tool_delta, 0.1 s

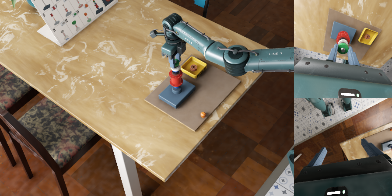R 507 1209 1312, 0 100 0, -79 0 -61, 110. L -12 1356 1271, 0 100 0, 58 0 81, 30. Camera 1573, -7 78 63, 100 9 0

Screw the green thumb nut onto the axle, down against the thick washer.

R500500500 L500500502500500500513
